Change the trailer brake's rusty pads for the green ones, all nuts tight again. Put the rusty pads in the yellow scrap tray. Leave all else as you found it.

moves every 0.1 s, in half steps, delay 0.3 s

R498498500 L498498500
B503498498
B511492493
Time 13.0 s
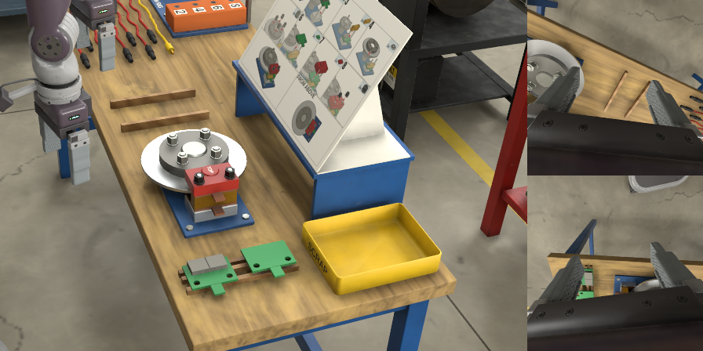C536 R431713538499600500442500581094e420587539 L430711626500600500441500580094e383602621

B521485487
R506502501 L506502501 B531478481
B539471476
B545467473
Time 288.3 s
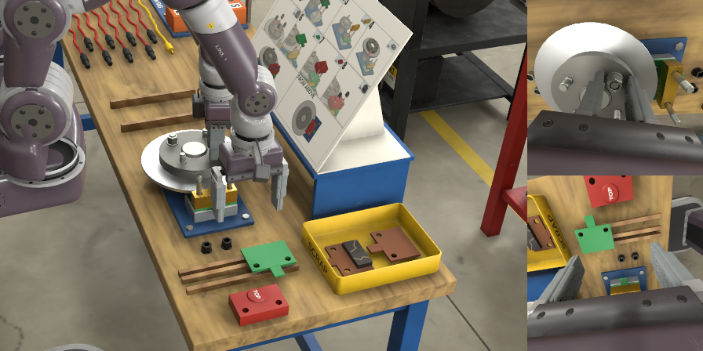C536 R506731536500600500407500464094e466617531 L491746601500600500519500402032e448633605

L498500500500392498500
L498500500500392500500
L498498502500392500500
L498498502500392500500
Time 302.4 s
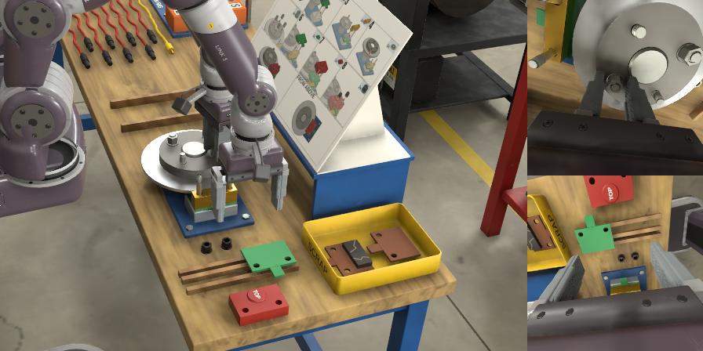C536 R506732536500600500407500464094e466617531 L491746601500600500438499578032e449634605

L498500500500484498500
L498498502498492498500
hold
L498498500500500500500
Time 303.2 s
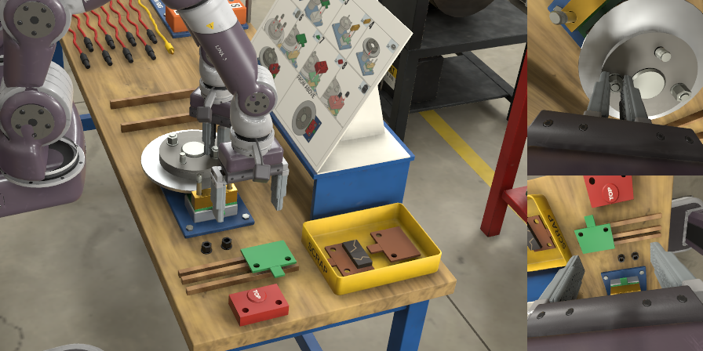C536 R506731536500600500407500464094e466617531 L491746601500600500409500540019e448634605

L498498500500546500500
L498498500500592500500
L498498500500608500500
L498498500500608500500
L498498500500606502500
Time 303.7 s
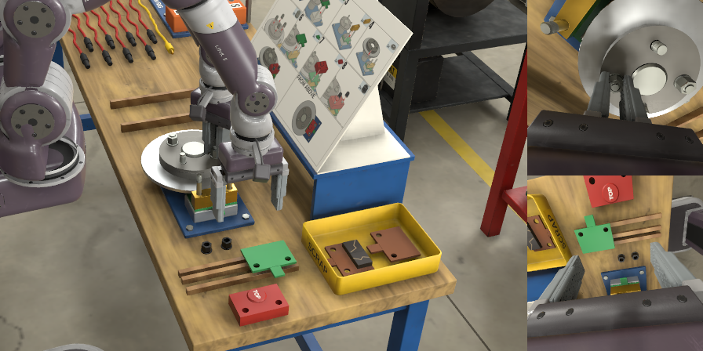C536 R506731536500600500407500464094e466617531 L491746601500600500421500562019e448634605

L498498500500606502500
L498498500500608500500
L498498500500608500500
L498498500500608500500
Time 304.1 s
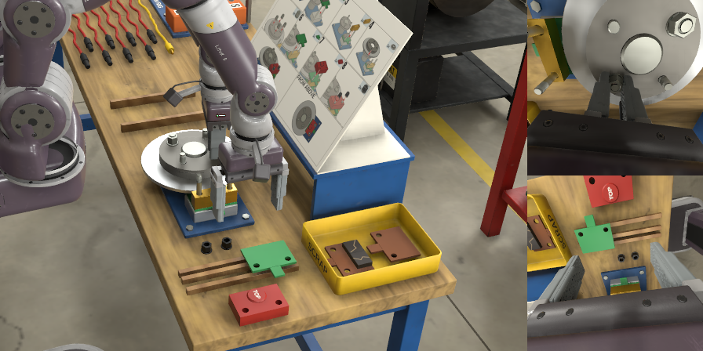C536 R506731536500600500407500464094e466617531 L491747601500600500492500600019e448634605

L498498500500608500500
L498498500500608502500
L498498500500602502500
L498498500500572500500
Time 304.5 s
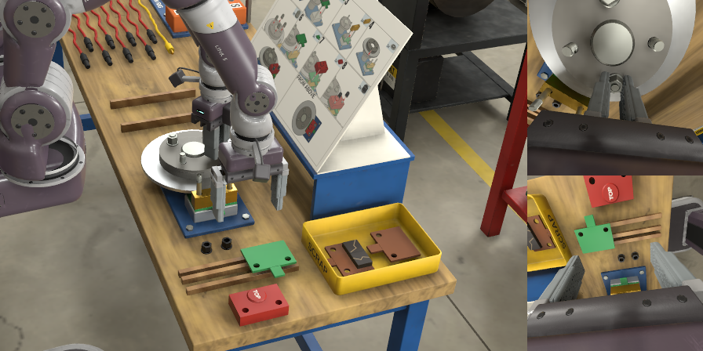C536 R506731536500600500407500464094e466617531 L491747601500600500560500580019e448634605

L498498500500546500500
L498498500500534500500
L498498500500530500500
L498498500500530500500
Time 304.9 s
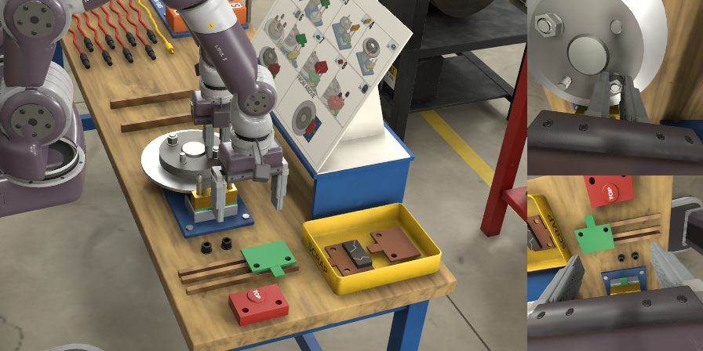C536 R506731536500600500407500464094e466617531 L491747601500600500598500517019e449634605

L498498500500530500500
L498498500500522500500
L498498500500490500500
hold
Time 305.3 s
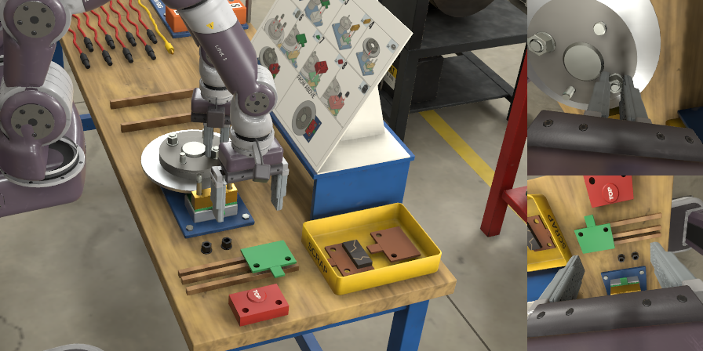C536 R506731536500600500407500464094e466617531 L491747601500600500600500494019e449634605

hold
hold
hold
L498498502500496500513
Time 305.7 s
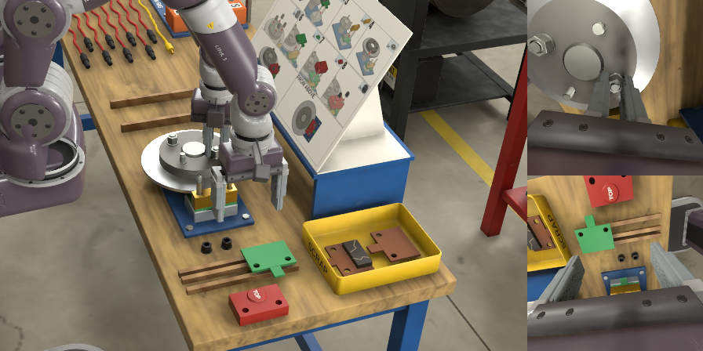C536 R506731536500600500407500464094e466617531 L491747601500600500600500495019e449634605

hold
hold
hold
hold
hold
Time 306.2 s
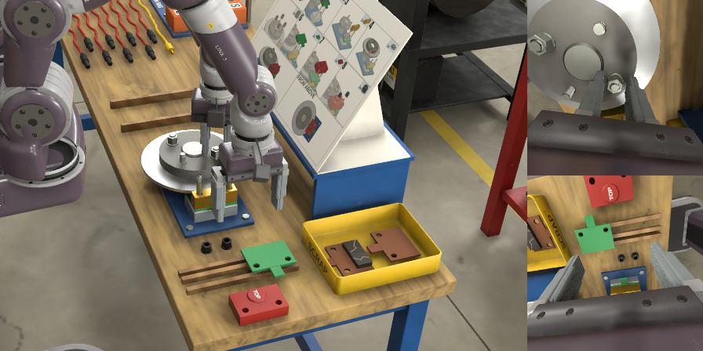C536 R506732536500600500407500464094e466617531 L491747601500600500600500497032e449634605

L498484500
L495468503500494500500
L483454518500470500500
L469448536500442498500
L450464555500416500500
L437484572500398500500
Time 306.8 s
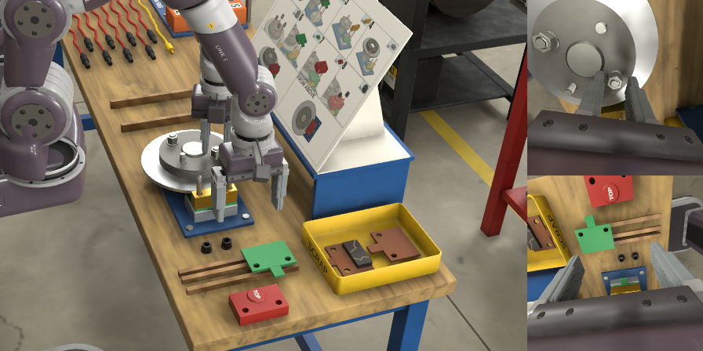C536 R506732536500600500407500464094e466617531 L492744601500600500600500498032e447632605

L434502579500392500500
L432514581500392500500
L432524579500392502500
L435534573500392502500
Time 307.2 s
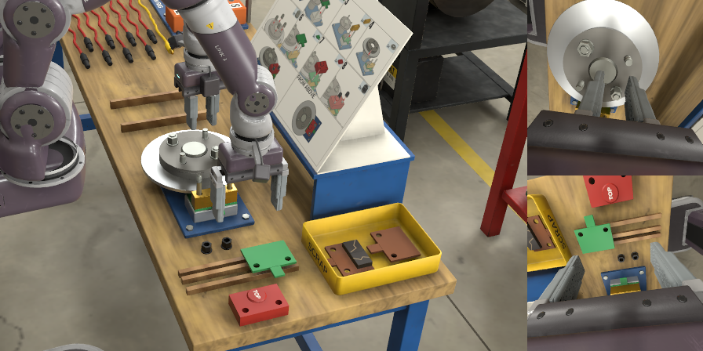C536 R506731536500600500407500464094e466617531 L482736613501600500583499555032e439623612

L444546563500398502500
L457552548502408500500
L471544530502432500500
L484530516502460500500
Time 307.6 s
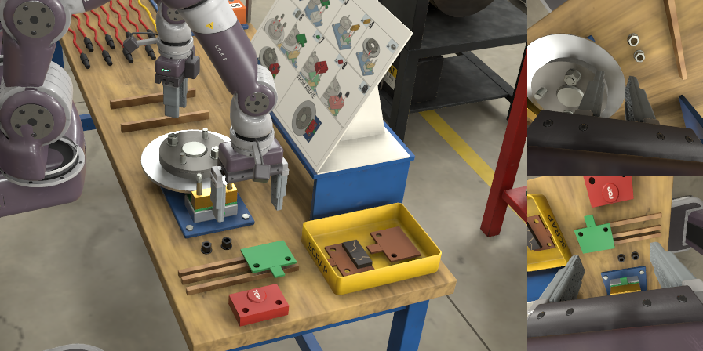C536 R506731536500600500407500464094e466617531 L468741630501600499516501599032e435622622

L491516507502480500500
hold
L498500500500500500500
hold
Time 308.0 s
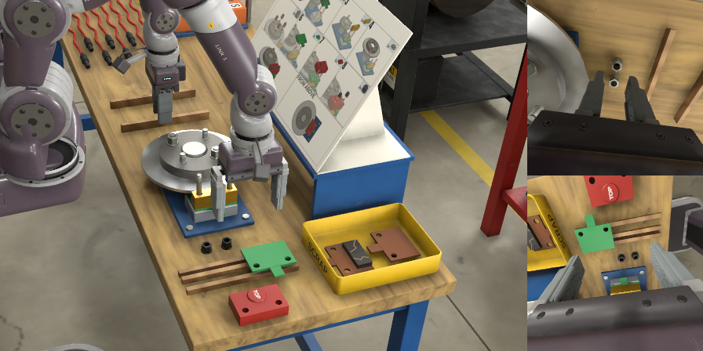C536 R506731536500600500407500464094e466617531 L461751637500600500464500593032e437628629

hold
hold
hold
hold
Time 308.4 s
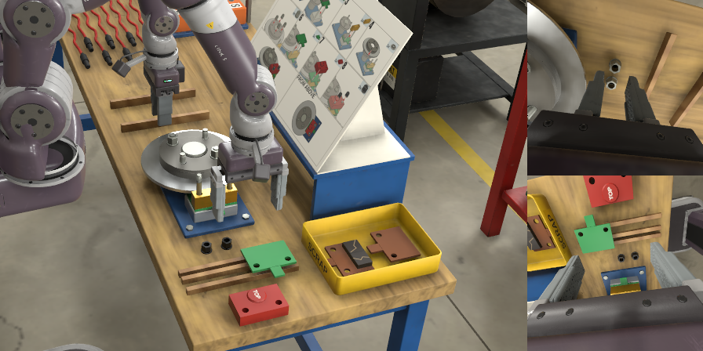C536 R506731536500600500407500464094e466617531 L461751638500600500462500592032e438629629

L498498498
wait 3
L498512502500498500500
L498528502500494500500
L498546500500492500500
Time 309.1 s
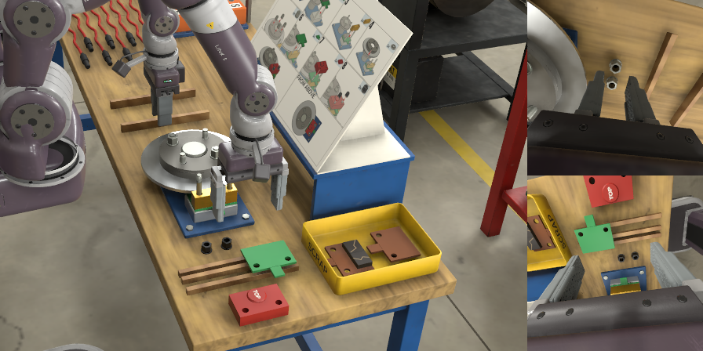C536 R506731536500600500407500464094e466617531 L461751637500600500462500592032e438628629

L498558500500494500500
L498550500
L498532500500498498500
L500514500
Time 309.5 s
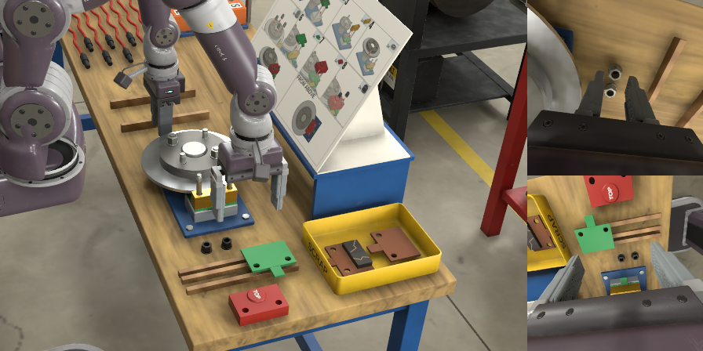C536 R506731536500600500407500464094e466617531 L461759637500600500458500591032e441634630

L498504500
L498500500
hold
L498500500500500500469
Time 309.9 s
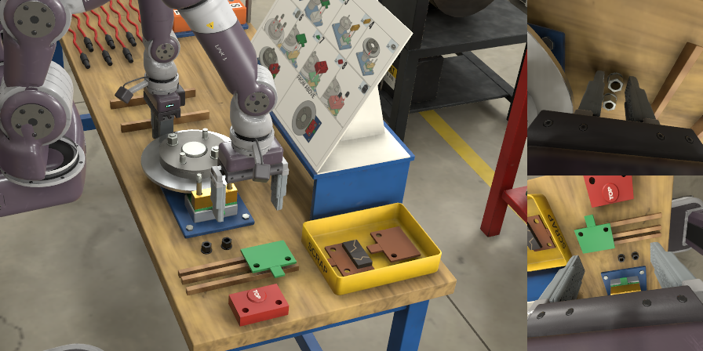C536 R506731536500600500407500464094e466617531 L461766638500600500457500590032e445641631

hold
hold
hold
hold
hold
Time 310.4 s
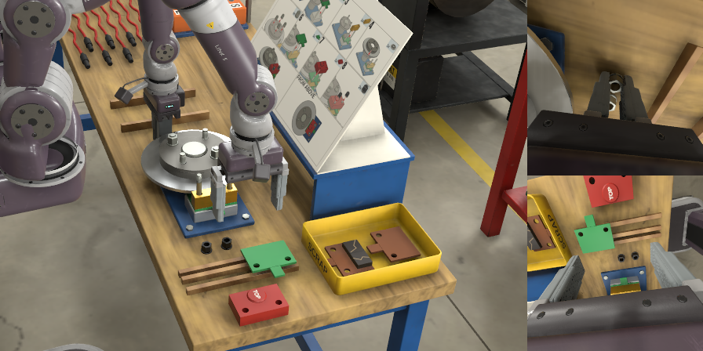C536 R506731536500600500407500464094e466617531 L461766638500600500457500590019e445641631

L498484500
L498466500500498500500
L498442498500484500500
L501422494500464500500
L505418480500434500500
L509422465500408502500
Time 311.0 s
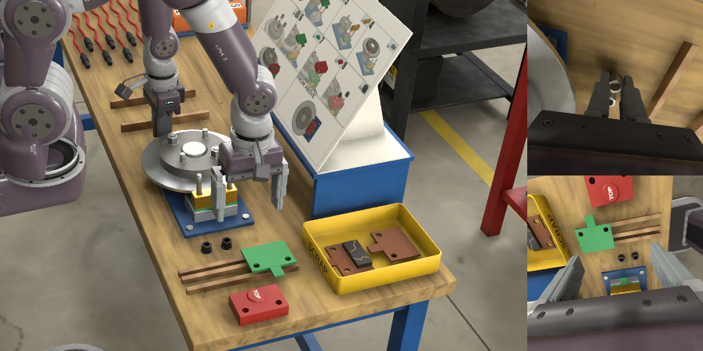C536 R506731536500600500407500464094e466617531 L461763637500600500456500590019e443638631

L516434448498396502500
L522448432498394500500
L525464423498394500500
L526478417498394500500
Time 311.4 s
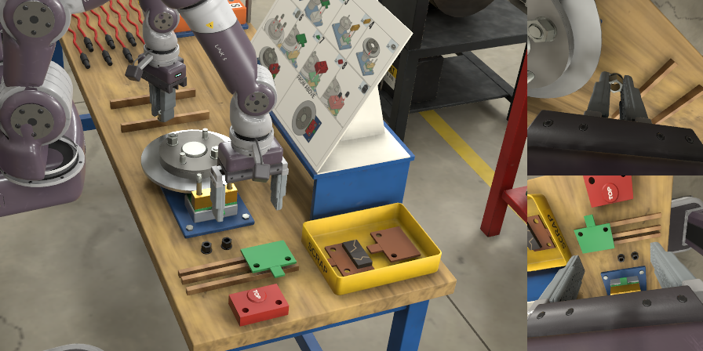C536 R506731536500600500407500464094e466617531 L462746633500600501420500560019e435624625

L526488415498392500500
L527494413498394500500
L526500417498400498500
L523504426498408498500
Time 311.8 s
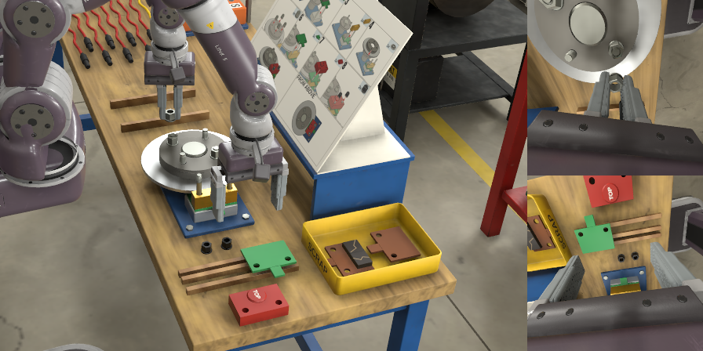C536 R506731536500600500407500464094e466617531 L468737617500600501402500482019e433619614

L516504446498434500500
L509504467498460500500
L504502484500480498500
hold
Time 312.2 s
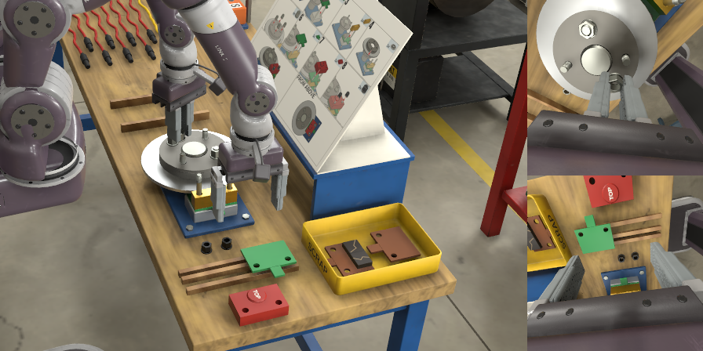C536 R506731536500600500407500464094e466617531 L474737599500600500441500419019e436621604

hold
L496498501498500500500
hold
hold
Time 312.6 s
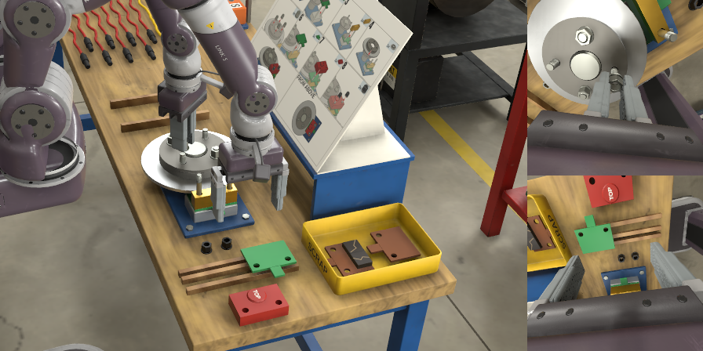C536 R506732536500600500407500464094e466617531 L476738594500600500458501409019e437622601

hold
L498502502
L498508502
L498510502
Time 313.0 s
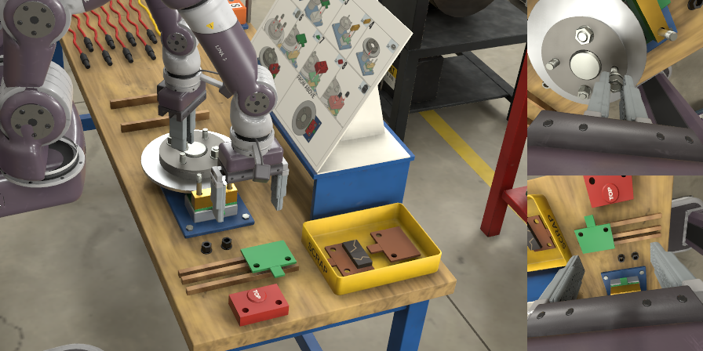C536 R506731536500600500407500464094e466617531 L476738594500600500458500409019e437622602

L495510503
L495508503
L496508501
L498510502
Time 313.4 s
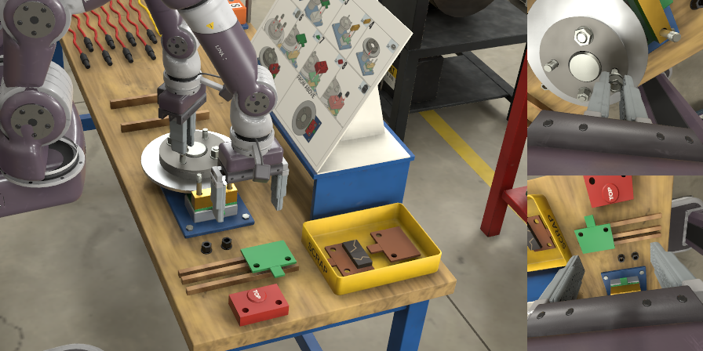C536 R506732536500600500407500464094e466617531 L476740595500600500458500409019e438623601

L498510502
L496510501
L496510501
L496510501
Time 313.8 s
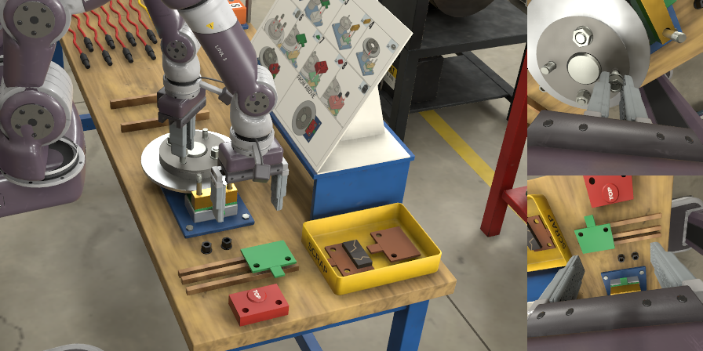C536 R506731536500600500407500464094e466617531 L476742595501600500458500409019e439625601

L496510501
L496510501
L496506501
L498498502500500500500
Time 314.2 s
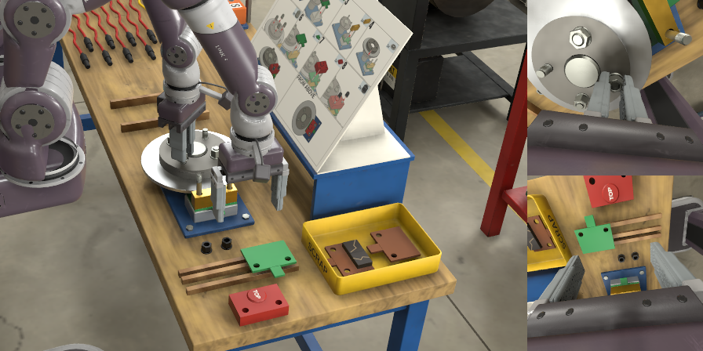C536 R506732536500600500407500464094e466617531 L476745595501600500458500409019e440626601

L496498501
hold
hold
hold
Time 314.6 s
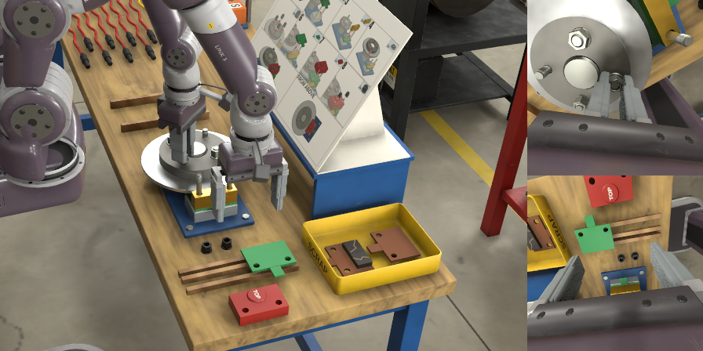C536 R506732536500600500407500464094e466617531 L476745595501600499458500409019e441627601

hold
L496498501502508500500
L496498501502546502500
L495498503500586502500
L495498503500604500500
L495498503500610500500
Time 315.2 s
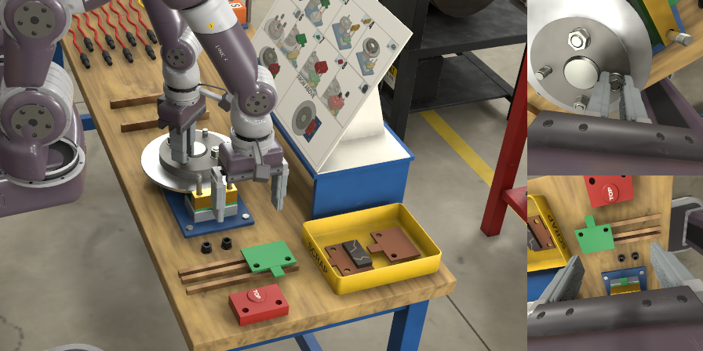C536 R506732536500600500407500464094e466617531 L476745595501600500456500410019e441627601

L495498503500610500500
L495500503502608500500
L497500504502608500500
L497500504500608500500
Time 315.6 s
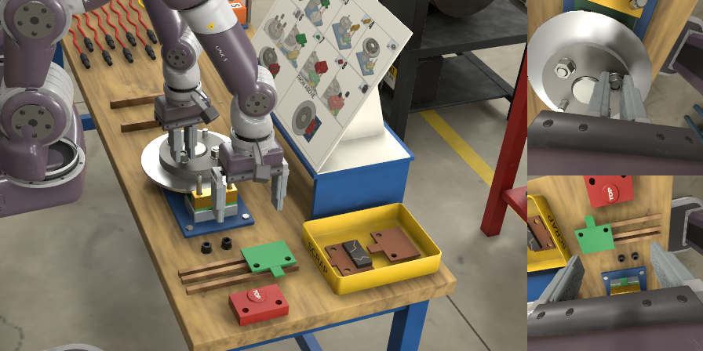C536 R506732536500600500407500464094e466617531 L476745595501600500412500453019e441627601

L497500504500608500500
L497500504502610500500
L498500502502610500500
L498500502502610500500
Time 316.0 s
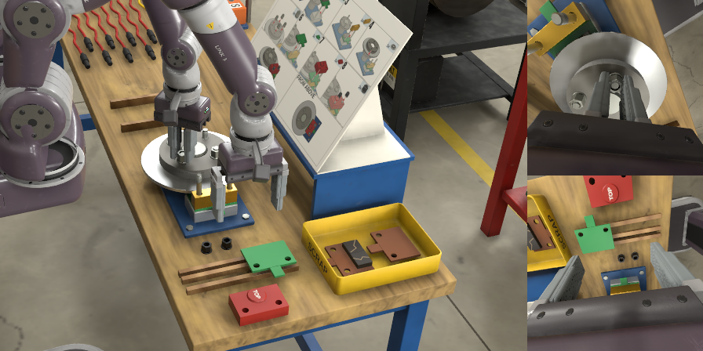C536 R506731536500600500407500464094e466617531 L476745595501600499410501543019e441627601

L498500502500608500500
L498500502500608500500
L498500502502608500500
L498500502502608500500
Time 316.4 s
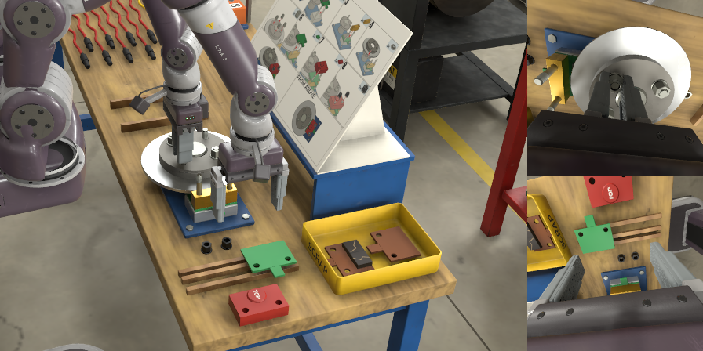C536 R506732536500600500407500464094e466617531 L476745595500600500472500596019e441627601

L498500502500608500500
L498500502500608500500
L498500502502608500500
L498500500500608500500
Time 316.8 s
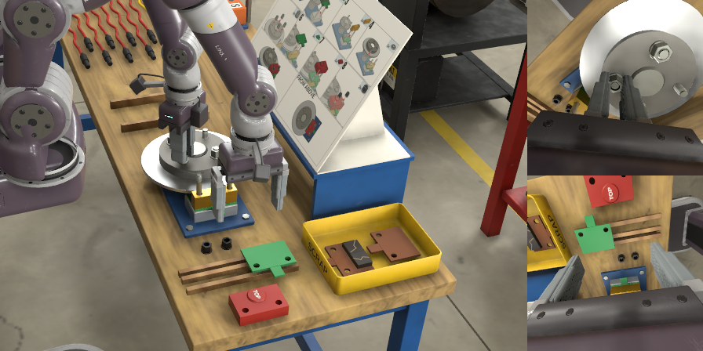C536 R506732536500600500407500464094e466617531 L476745595500600500552500585019e441627601

L498500500500608500500
L496500499500608498500
L496500499500608500500
L496500501500608500500
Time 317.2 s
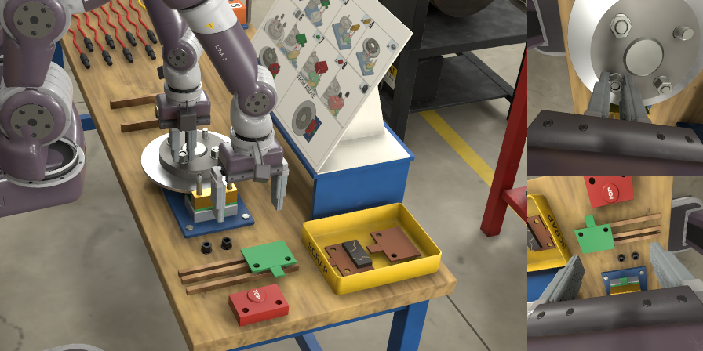C536 R506732536500600500407500464094e466617531 L476745595500600500598500519019e441627601

L496500501500608500500
L496500501500608500500
L496502501500608500500
L496502501500600500513
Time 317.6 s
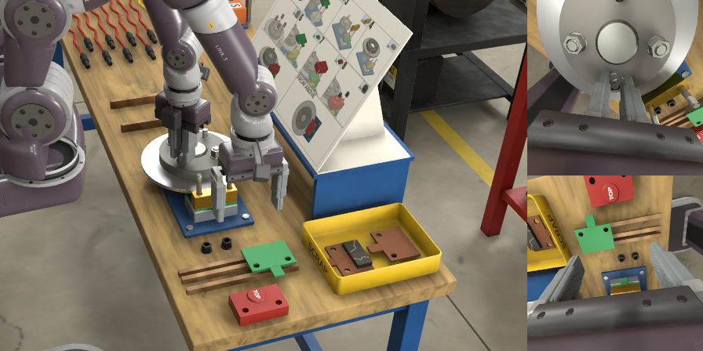C536 R506732536500600500407500464094e466617531 L476745595500600500580500440019e441627601

L496502501500560500500
L498500502500510500500
L498498500500454500500
L498498500500410500500
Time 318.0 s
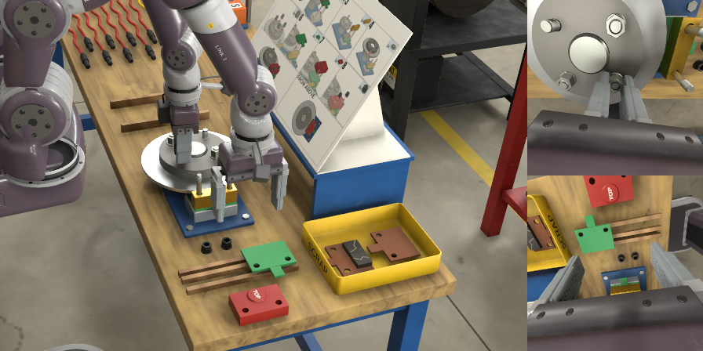C536 R506731536500600500407500464094e466617531 L476746595500600500512500401031e441627601

L498498500500394500500
L498498502500392500500
L498498502500390498500
L498498502500392498500
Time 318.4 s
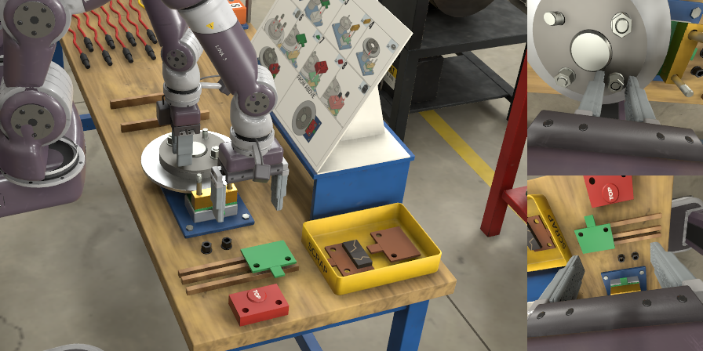C536 R506731536500600500407500464094e466617531 L475746595500600500538500408032e442628601

L498498500500392500500
L498498500500392500500
L498498500500392500500
L498498502500392500500
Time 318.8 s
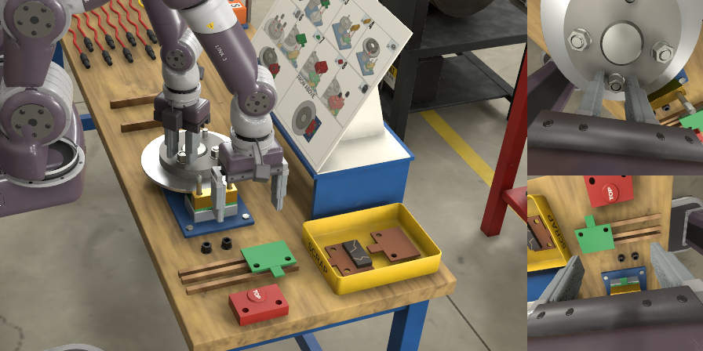C536 R506731536500600500407500464094e466617531 L476746595501600500594499467032e441627601

L498498502500392500500
L498498502500394500500
L498498500500392500500
L498498500500392500500
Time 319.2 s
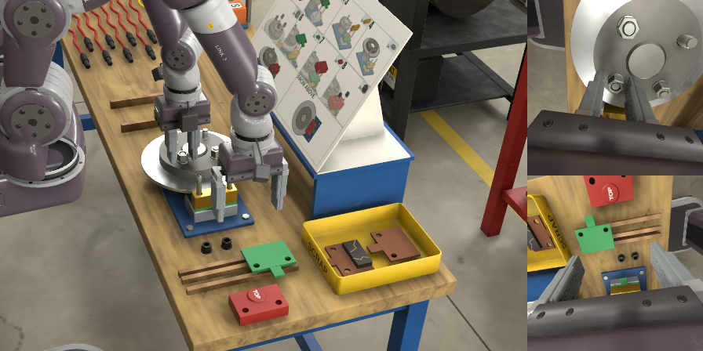C536 R506732536500600500407500464094e466617531 L476746595500600500588500548032e441627601

L498498500500392498500
L498500502500392498500
L496500501498392500500
L498498502498392500500
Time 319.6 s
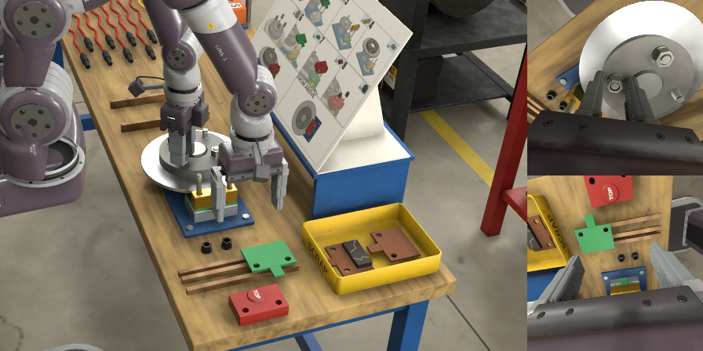C536 R506731536500600500407500464094e466617531 L476746595500600500524500597032e441627601

L498498500500392500500
L498498500500392500500
L498498500500390498500
L498498502500392498500
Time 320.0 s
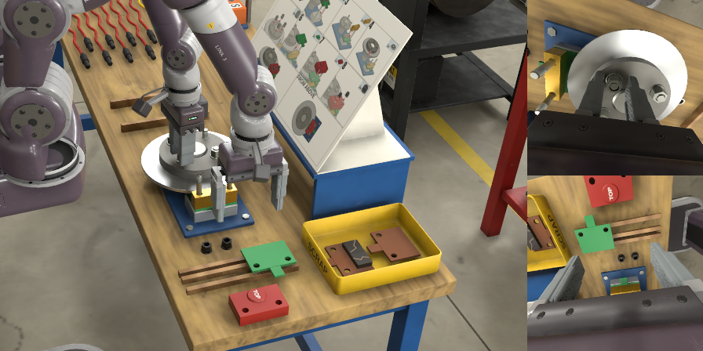C536 R506731536500600500407500464094e466617531 L475746595500600500453500588032e441627601

L496498501500392500500
L498498500500396500500
L498498500500418498500
L498498502500444498469
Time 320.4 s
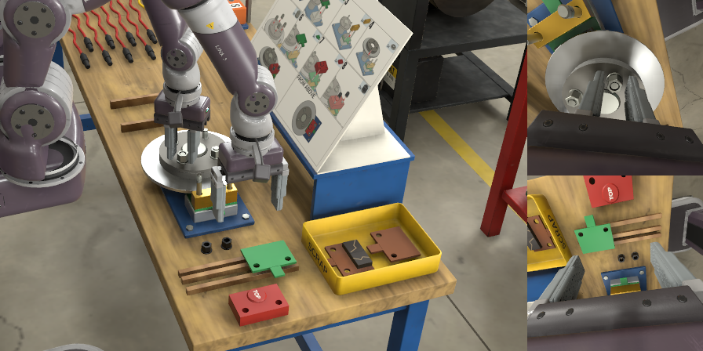C536 R506732536500600500407500464094e466617531 L476746595500600500403500524032e441627601

L498498502500470500500
L496498499500488500500
hold
L496498499500500500500
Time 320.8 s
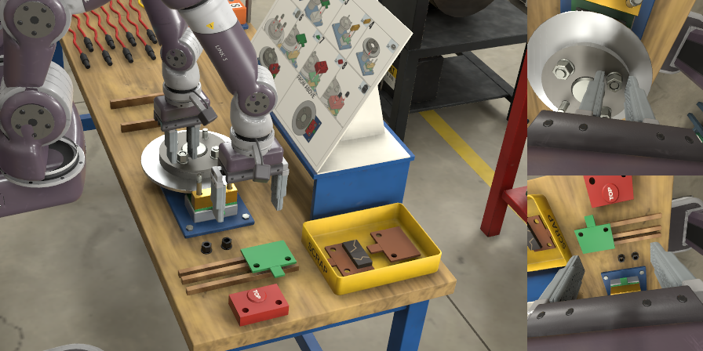C536 R506732536500600500407500464094e466617531 L476746595501600500412501453020e441627601

hold
hold
L496498499500546500500
L496498499500590500500
L496498499500604500500
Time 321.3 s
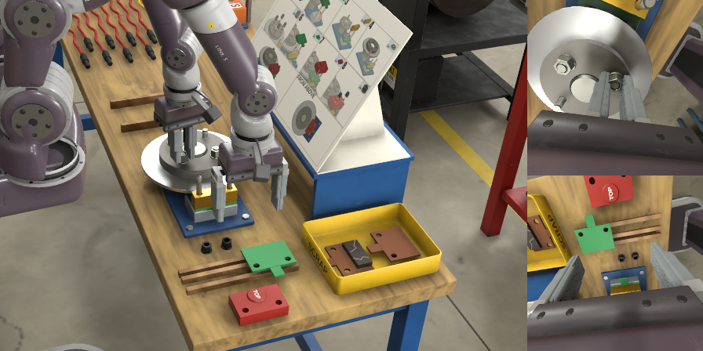C536 R506732536500600500407500464094e466617531 L476746595500600500415500447019e441627601

L496498499500606502500
L496498499500608502500
L496498499500608500500
L496498499500606500500
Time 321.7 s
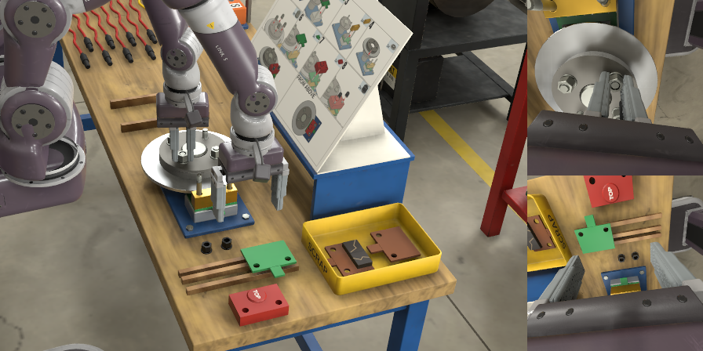C536 R506732536500600500407500464094e466617531 L476746595501600500400501497019e441627601

L494498499500606502500
L494498501500606502500
L494498501500608502500
L494498501502606500500
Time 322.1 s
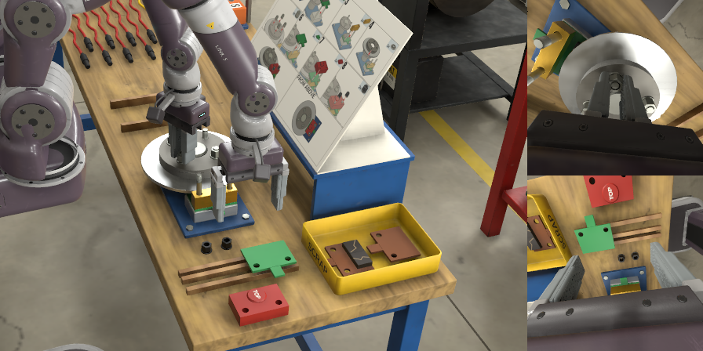C536 R506732536500600500407500464094e466617531 L476746595501600500429501571019e441627601

L494498501502606500500
L494498501502608502500
L494498501502606502500
L494498501502606502500
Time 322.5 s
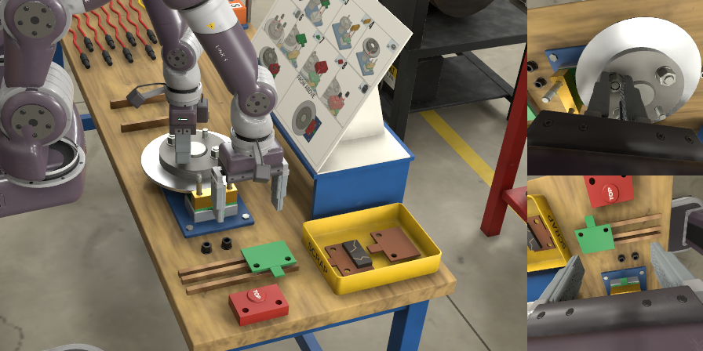C536 R506732536500600500407500464094e466617531 L476746595501600500501500600019e441627601

L493498503502606502500
L495498503500606500500
L495498503500608500500
L495498503502608500500
